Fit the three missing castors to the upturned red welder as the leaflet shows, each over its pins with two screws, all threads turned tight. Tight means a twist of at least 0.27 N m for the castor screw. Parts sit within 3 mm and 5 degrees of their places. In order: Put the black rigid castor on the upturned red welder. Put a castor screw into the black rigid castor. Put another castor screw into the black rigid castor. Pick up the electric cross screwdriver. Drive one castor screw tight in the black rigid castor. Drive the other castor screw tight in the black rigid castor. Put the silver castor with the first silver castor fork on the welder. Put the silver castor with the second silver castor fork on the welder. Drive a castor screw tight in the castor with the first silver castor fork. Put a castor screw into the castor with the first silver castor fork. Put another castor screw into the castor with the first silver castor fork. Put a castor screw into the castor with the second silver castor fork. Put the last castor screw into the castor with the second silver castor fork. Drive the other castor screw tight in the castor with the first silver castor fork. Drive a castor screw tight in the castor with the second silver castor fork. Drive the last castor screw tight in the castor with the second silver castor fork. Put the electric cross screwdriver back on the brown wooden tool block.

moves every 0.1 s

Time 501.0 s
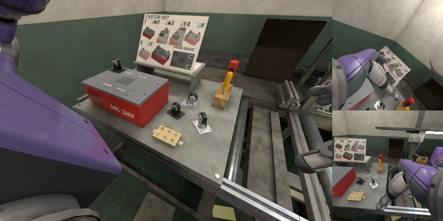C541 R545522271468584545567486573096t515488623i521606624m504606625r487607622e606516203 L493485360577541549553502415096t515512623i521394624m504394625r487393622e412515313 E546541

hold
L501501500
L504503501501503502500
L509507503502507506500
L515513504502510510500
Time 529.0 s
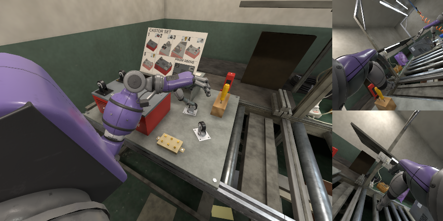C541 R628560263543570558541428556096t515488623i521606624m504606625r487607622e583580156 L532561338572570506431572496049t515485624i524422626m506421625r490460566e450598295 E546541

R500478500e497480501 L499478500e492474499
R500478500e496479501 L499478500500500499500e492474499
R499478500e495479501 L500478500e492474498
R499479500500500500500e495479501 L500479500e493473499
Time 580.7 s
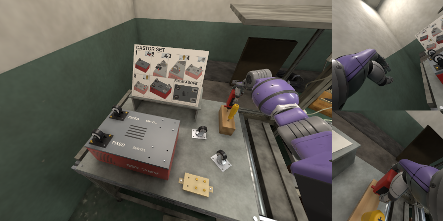C545 R602614389500600500526500596061t515509624i524586626m506584625r490540566e593567291 L378582277494571570506571430018t515470625i521436625m504437626r488437622e431596183 E485545

Rt500505500i500496500m500495500
Rt500504500i500496500m500495500
Rt500504500i500496500m500495500
Rt500504500i500495500m500495500
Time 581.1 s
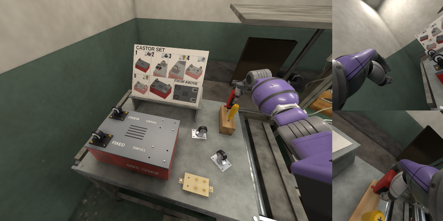C545 R602614389500600500526500596050t515514624i524581626m506578625r490540566e593567291 L378582277494571570506571430018t515470625i521436625m504437626r488437622e431596183 E485545

Rt500504500i500495500m500495500
Rt500504500i500495500m500495500
Rt500504500i500494500m500495500
Rt500504500i500494500m501500500
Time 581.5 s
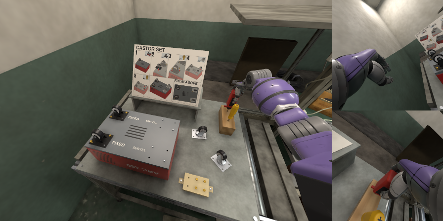C545 R602614389500600500526500596040t515518624i524574626m506573626r490540566e593567291 L378582277494571570506571430018t515470625i521436625m504437626r488437622e431596183 E485545

Rt500499500i500494500
Rt500501500i500499500m500498500
Rt501516497i499492498m499491497r500500498
Rt502531491i498486496m499484495r500500497
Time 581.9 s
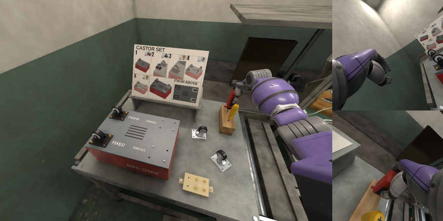C545 R602614389500600500526500596037t515519624i524571625m506572625r490540565e593567291 L378582277494571570506571430018t515470625i521436625m504437626r488437622e431596183 E485545

Rt504540486i498481494m499481493r500500497
Rr500500497
Rt504539486i498480494m499481493r500500497
Rr500500497
Rr500500497
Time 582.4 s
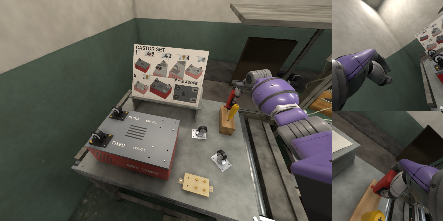C545 R602614389500600500526500596036t515520624i524571625m505571625r490541561e593567291 L378582277494571570506571430018t515470625i521436625m504437626r488437622e431596183 E485545

hold
R500494500m500481493r500501497
R500484500
R500471500
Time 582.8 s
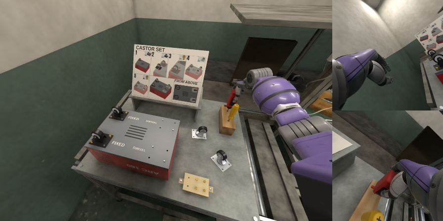C545 R602612389500600500526500596036t515520624i524571625m506571625r490541558e594566291 L378582277494571570506571430018t515470625i521436625m504437626r488437622e430596183 E485545

R500460500r500501498
R497455499
R492453497500499499500
R482456493500496500500
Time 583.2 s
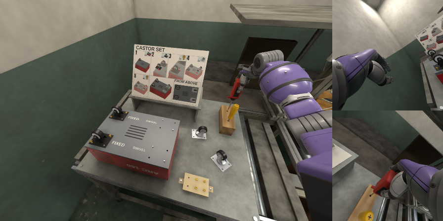C545 R600593389501600500526500597036t515520624i524571625m506571625r490542556e597561292 L378582277493571570506571430018t515470625i521436625m504437626r488437622e430596183 E485545

R470463489500492500500
R461470486500490500500e505496498
R459474485499490500500
R458476484499490501500
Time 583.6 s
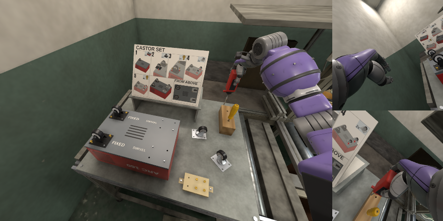C545 R586579383501600500513500599036t515520624i524571625m506571625r490542556e599559291 L378582277493571570506571430018t515470625i521436625m504437626r488437622e431596183 E485545

R455479484500490501500
R453484483499489501500
R452488483499489501500
R452491483499490500500
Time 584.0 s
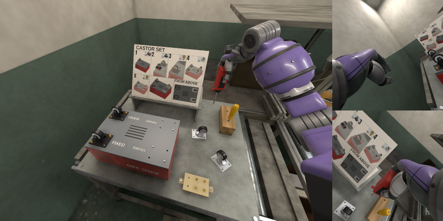C545 R566572376500600500497500600036t515520624i524571625m506571625r490542556e596560293 L378582277493571570506571430018t515470625i521436625m504437626r488437622e431596183 E485545

R451493482499490500500
R452494483500490501500
R452494483500490501500
R453493483499490500500
